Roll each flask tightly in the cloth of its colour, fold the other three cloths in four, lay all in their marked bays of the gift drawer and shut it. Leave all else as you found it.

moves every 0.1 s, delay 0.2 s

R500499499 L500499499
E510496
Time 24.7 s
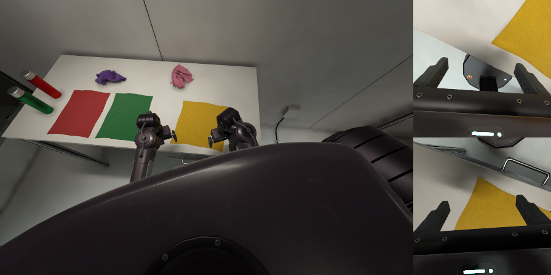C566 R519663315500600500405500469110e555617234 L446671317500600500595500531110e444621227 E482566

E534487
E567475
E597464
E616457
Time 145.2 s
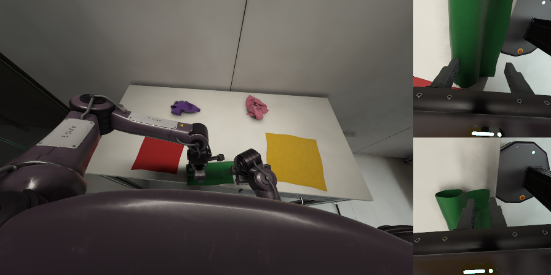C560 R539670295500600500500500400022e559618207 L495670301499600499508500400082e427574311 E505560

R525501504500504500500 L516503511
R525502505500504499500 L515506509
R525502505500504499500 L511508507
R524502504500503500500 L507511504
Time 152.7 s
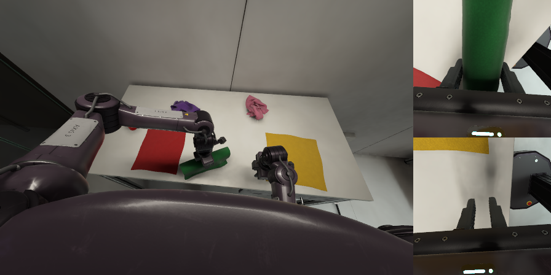C560 R561673299500600500491500400022e551619210 L495669314500600500542500409057e426573311 E505560

L479496510500485500500
L480497509501485500500
L480498508501484500500
L480498508500484500500
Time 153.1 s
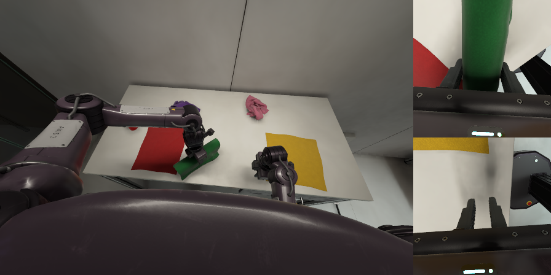C560 R561673299500600500491500400022e551619210 L486667319500600500563500422057e417573308 E505560

L480499509500485500500
L479500509500485500500
L479500509500485500500
L478500509500485500500e487495494
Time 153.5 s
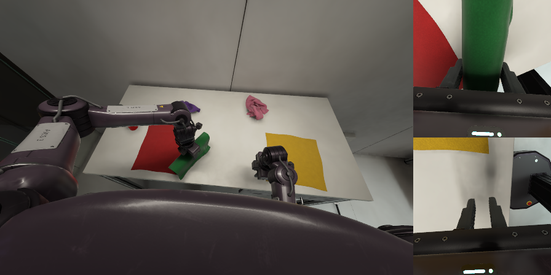C560 R561673299500600500491500400022e551619210 L477667323500600500580500439057e410572305 E505560

L478500509500486500500
L479500509500485500500
L481501508500484500500
L483502507500485500500
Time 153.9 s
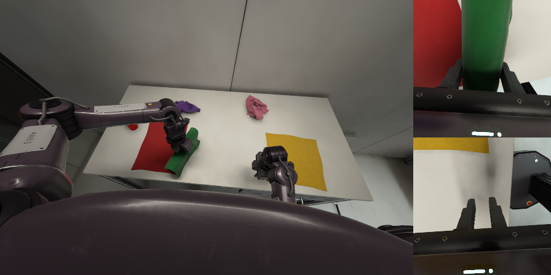C560 R561673299500600500491500400022e551619210 L467668327500600500591500459057e403571301 E505560

L487502506500485500500
L493504503501486501500
L498506501501488501500
L507511499500493500500
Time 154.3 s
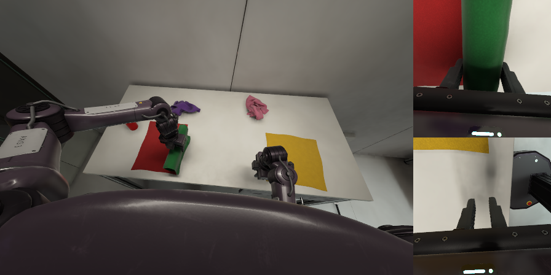C560 R561673299500600500491500400022e551619210 L461669331500600500598500482057e401571299 E505560

L514515498
R501500499 L517517497
L517516498
L518515497
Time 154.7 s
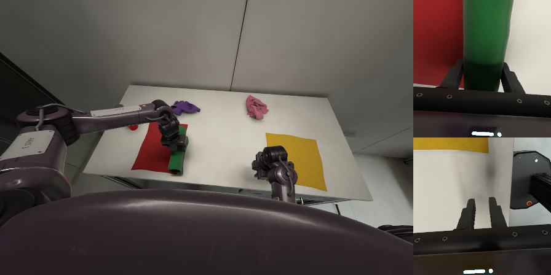C560 R561673299500600500491500400022e551619210 L464675331500600500600500491057e406576300 E505560

L520513497e519508507
L521510496e519507507
L521507497e518507506
L518505497e516506505
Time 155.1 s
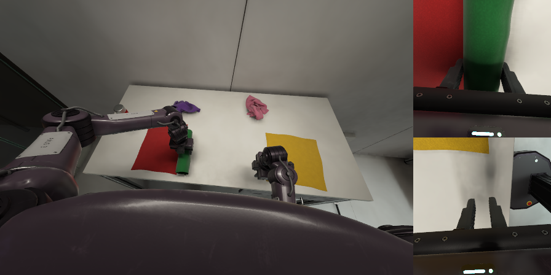C560 R561673299500600500491500400022e551619209 L472682330500600500600500491057e413580303 E505560

L515502498
L510501498
L506500498
L502499499
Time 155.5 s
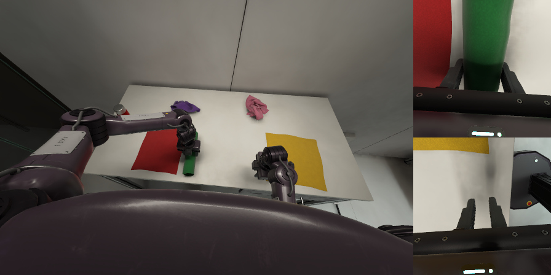C560 R561673299500600500491500400022e551619209 L480684329500600500600500491057e419582304 E505560

hold
hold
hold
hold
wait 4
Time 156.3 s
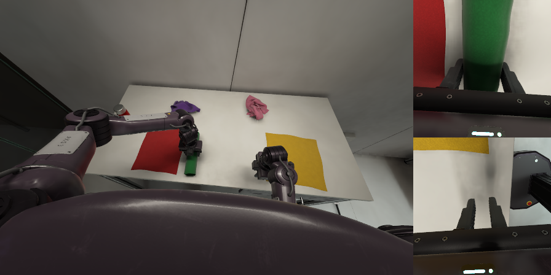C560 R561673299500600500491500400022e551619209 L481684329500600500600500491057e419582305 E505560

hold
L500499499
L500500499
hold
hold
hold
L500500499500500500522
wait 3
L500499499
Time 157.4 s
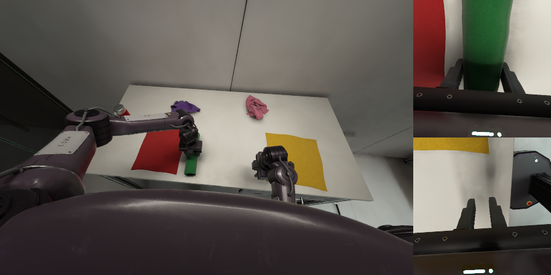C560 R561673299500600500491500400022e551619210 L481685329500600500600500491063e419582305 E505560

hold
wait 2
R500498499 L500497499
R500497500 L500493499
R499496501 L500488499
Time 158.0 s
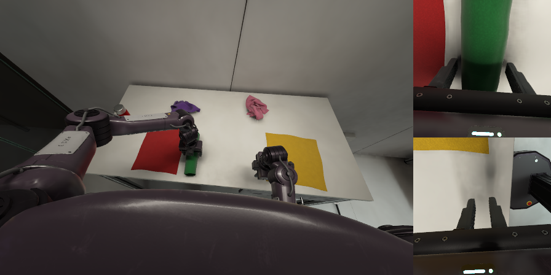C560 R561673299500600500491500400022e551619210 L481685329500600500600500491079e419582305 E505560

R498494502 L500483499
R498491504501500500500 L500477499502500500500
R497490506 L499473498503500500500
R497492506 L495472497506500500500
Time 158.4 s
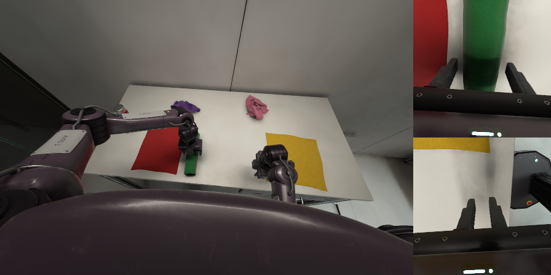C560 R560671300500600500491500400022e551620211 L481679329500600500600500491079e417579305 E505560

R498493505 L492474496509500499500e480487496
R498495503 L490479495509500499500e481488495
R498496502 L491484495507500499500
R499497502 L493490496504500500500
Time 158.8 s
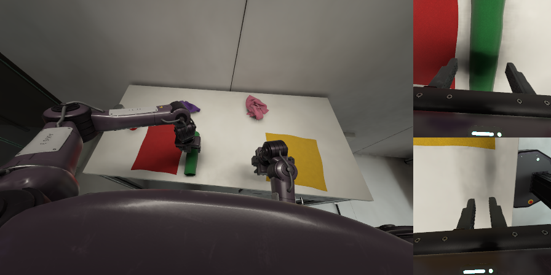C560 R559667303500600500491500400022e550620213 L478667328501599511600500491079e409574303 E505560

L496494497503500500500
hold
hold
hold
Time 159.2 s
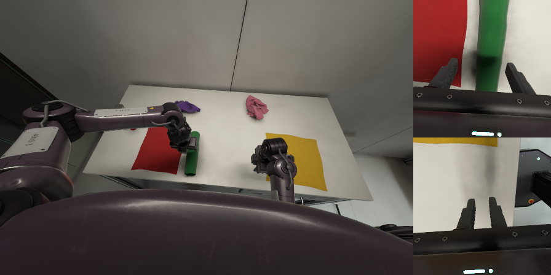C560 R559666304500600500491500400022e551621214 L475663327501598518600500491079e405573302 E505560

hold
hold
hold
L501499499
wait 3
B500502500
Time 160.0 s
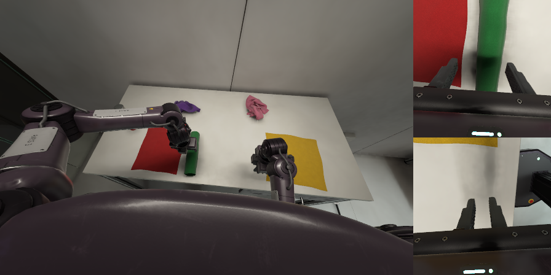C560 R559667304500600500491500400022e551621214 L476663327501598518600500491079e405573302 E505560

B500509500
B501519500
B501529500
B501537501
B501545501
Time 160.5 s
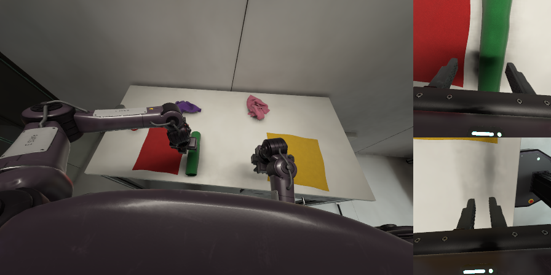C560 R558667304500600501491500400022e546621215 L475663327501598518600501491079e401573302 E505560

B501551501
B502554501
B502556501
B502557500
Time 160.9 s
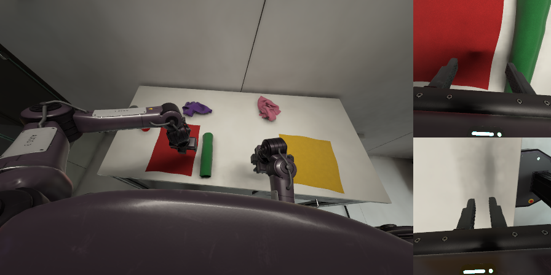C560 R559666304500600500491500400022e547621215 L475663327501598518600500491079e402573302 E505560

B501557500
B501554501
B501549501
B501544501
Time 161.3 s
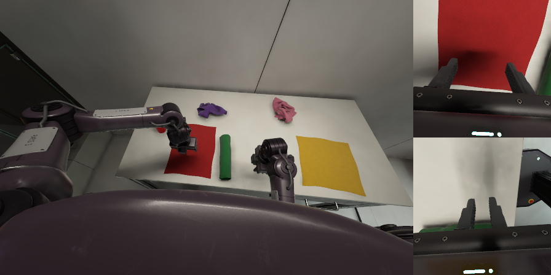C560 R559667304500600500491500400022e548621214 L476663327501598518600500491079e403573302 E505560

B501537500
B501527500
B501518500
R503500499 B501509500
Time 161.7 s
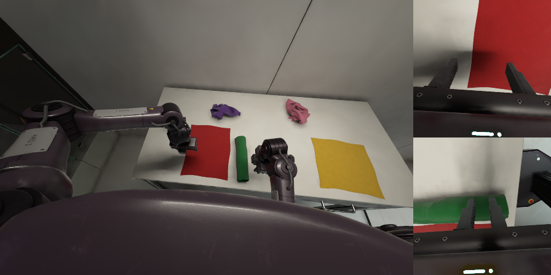C560 R560666304501600500491500400022e551621214 L477663327502598518600500491079e406573302 E505560

hold
hold
hold
hold
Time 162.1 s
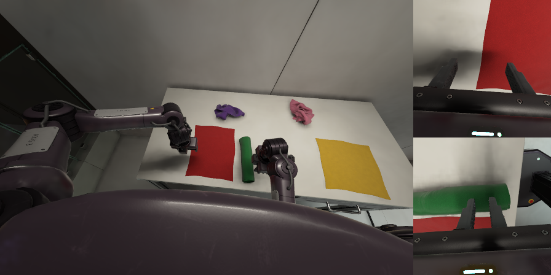C560 R559667304500600500491500400022e551621214 L476663327501598518600500491079e406573302 E505560

hold
hold
hold
hold
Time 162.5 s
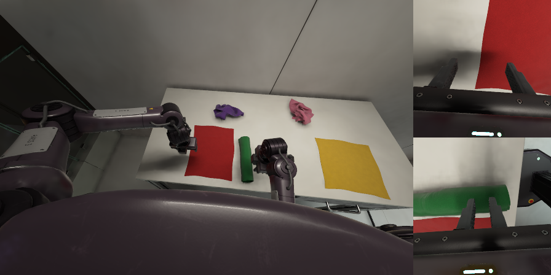C560 R559666304500600500491500400022e551621214 L476663327501598518600500491079e405573302 E505560

L500499499501500500521
L499499500503499500500
L496499501506499500500
L494499503509499500500
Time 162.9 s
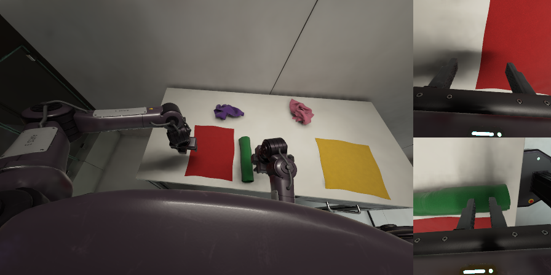C560 R559667304500600500491500400022e550621214 L475663327501598519600500491079e405573301 E505560

L493499505512498500500
L492499507515498500500
L492499509516498500500
L492499510516497500500
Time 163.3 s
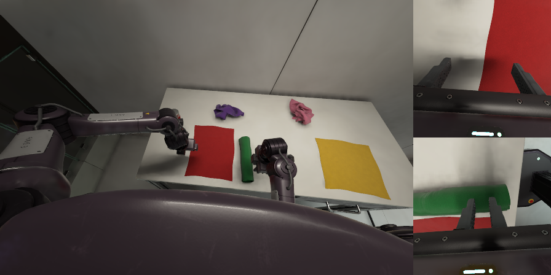C560 R559666304500600500491500400022e551621214 L473663330501594534600501494100e400573298 E505560

L492498511516497500500e491495494
L492498512516498500500e493489498
L492498513516498500500e497485504
L492498512516498500500e506481513
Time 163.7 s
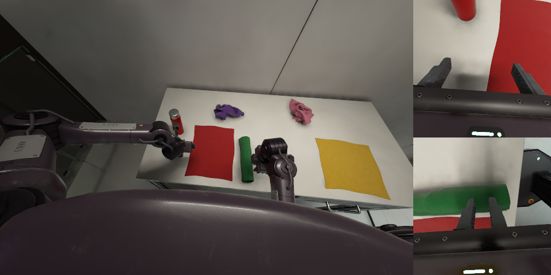C560 R559667304500600500491500400022e551621215 L469663335499583555600502498100e396571295 E505560

L492497513516498500500e519478523
L492497516516498500500e528476528
L494497515513498500500e527486522
L496498512510499500500e519498512
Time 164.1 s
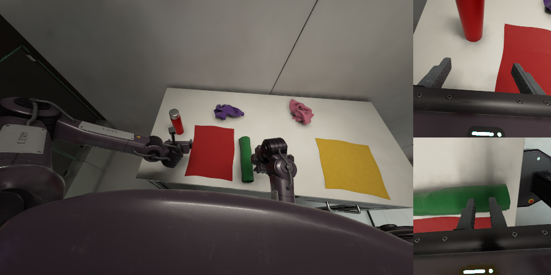C560 R559666305500600500491500400022e551621215 L465662341496568574600503502100e403562304 E505560

L498499509509500499500e508515501
L495499509509499499500e500526493
L491498514512498500500e506531494
L492497519514498500500e514530497
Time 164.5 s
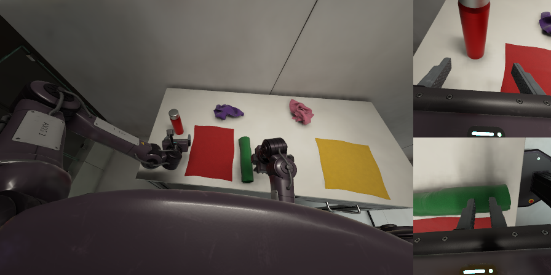C560 R559667304500600500491500400022e550621214 L463662346496556583600502504100e407567305 E505560

L495498518513498500500e516525498
L497497514511499500500e514519499
L498498509508500500500e509514498
L498499504505499500500e504509498
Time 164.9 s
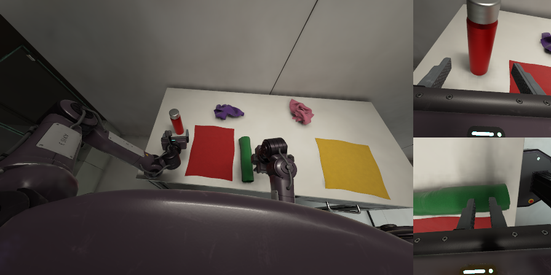C560 R559667304500600500491500400022e551621215 L460661355493540591600501507100e414578304 E505560

L499498501
hold
hold
hold
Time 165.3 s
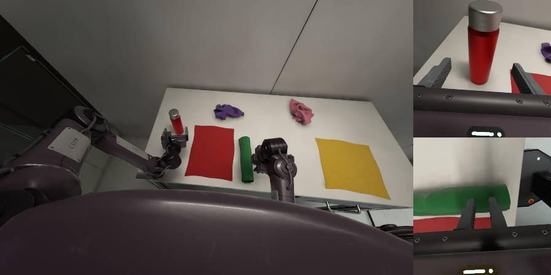C560 R559666304500600500491500400022e551621214 L459660357492534594600500508100e415580304 E505560

L501500501
L500502504e492504494
L498504510e487507489
L498505515e487507488
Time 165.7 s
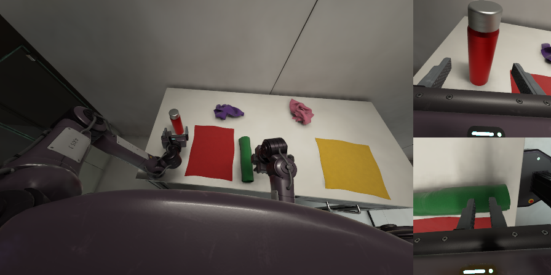C560 R559666304500600500491500400022e550621214 L459661358492534594600500508100e414580303 E505560

L498506520500501499500e488509487
L499508522e490512486
L498507521e494512488
L498505517e497510491
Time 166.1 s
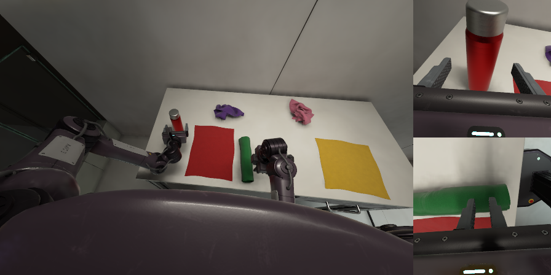C560 R559667304500600500491500400022e551621215 L459665367493534594600500508100e409585297 E505560

L499503511
L500502505
L501500502
hold
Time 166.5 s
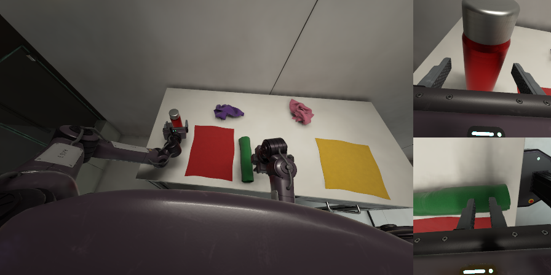C560 R559667304500600500491500400022e551621214 L458667373493534594600500508100e408588295 E505560

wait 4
L501498499
hold
hold
hold
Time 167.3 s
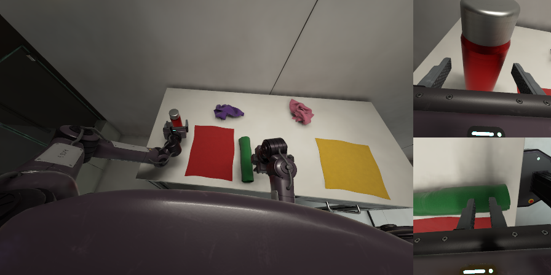C560 R559667304500600500491500400022e551621214 L458667374493534594600499507100e408588295 E505560

L500499499500500500493
hold
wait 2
L500499498500500500493
hold
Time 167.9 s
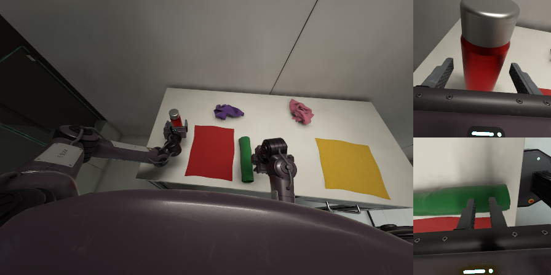C560 R559667304500600500491500400022e551621214 L458667374493534594600499507093e408588295 E505560

L501499499500500500493
hold
L500499499501500501493
hold
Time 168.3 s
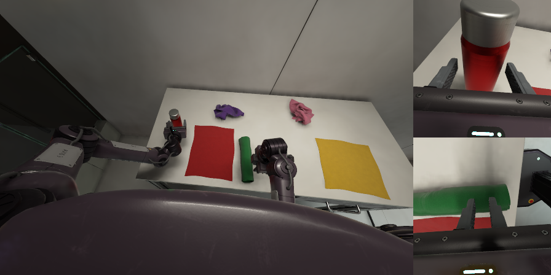C560 R559667304500600500491500400022e551621214 L458666374493535594600499507079e408588295 E505560

L501499498500500500493
L501499499
L500499499500500500493
hold
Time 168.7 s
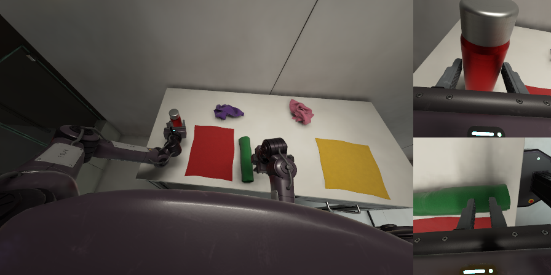C560 R559667304500600500491500400022e551621214 L458666374493534594600500508065e408588295 E505560

L501499499500500500493
L501499499
L501499499500500500493
hold
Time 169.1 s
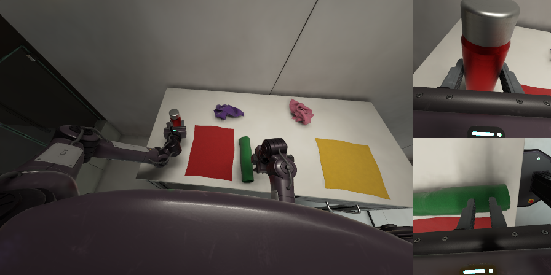C560 R559667304500600500491500400022e551621214 L458667374493534594600500508055e408588295 E505560

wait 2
L500495498
L501491498
L501483498
L502477497500501500500
L504480495497504503500
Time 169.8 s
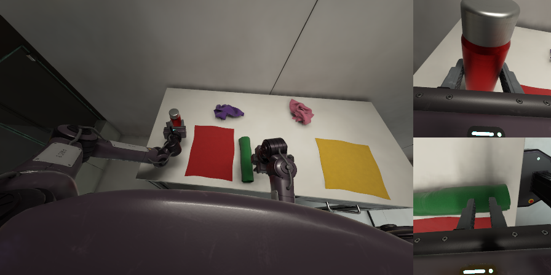C560 R559667304500600500491500400022e551621214 L458664373493535594600500507055e406586295 E505560

L505489493494507507500
L507494492492509509500
L508497492491510509500e488484500
L509498491491511509500
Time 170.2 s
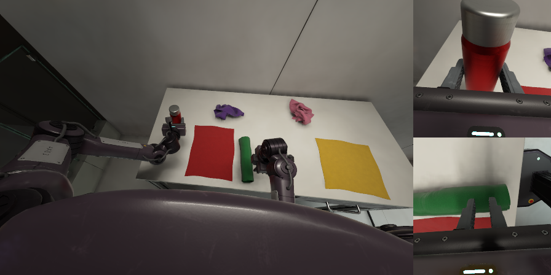C560 R559667304500600500491500400022e551621214 L460658371497541591600507499055e400580294 E505560

L510498491491511510500
L510498490491510510500
L511498489491510510500
L511499489490511509500
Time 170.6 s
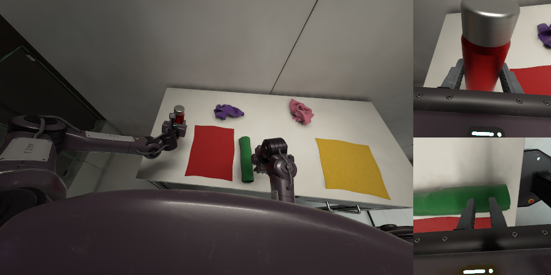C560 R559666304500600500491500400022e551621214 L464657368505553585596521481055e395573293 E505560

L511499489490510509500
L512499489491510510500
L512500489491511510500
L512500488490511510500
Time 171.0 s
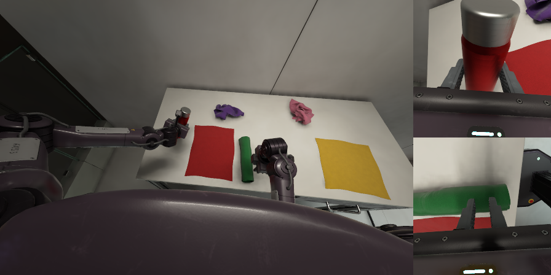C560 R559666304500600500491500400022e551621214 L468657363509566575588530463055e394571293 E505560

L513500488490510510500
L513500488491510510500e514499513
L512500488491510510500
L512500488490510510500
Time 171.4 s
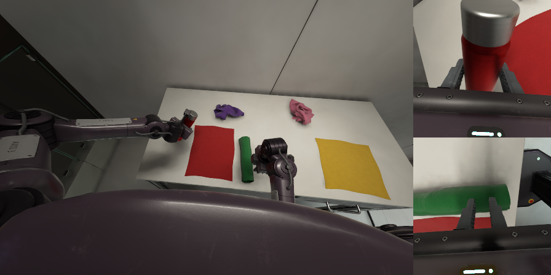C560 R559666304500600500491500400022e551621214 L474657358509577563575536444055e397571296 E505560

L512500488490510510500
L513501487491510510500
L514502486491510510500
L516502486490511510500
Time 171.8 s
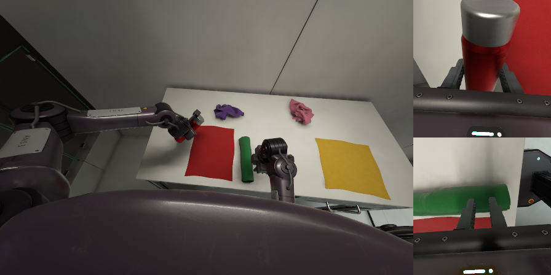C560 R559666304500600500491500400022e551621214 L479658354506587550559537428055e405572302 E505560

L518502486490511510500
L520503485491510510500
L522505484491510510500
L522506483491510510500e542497514
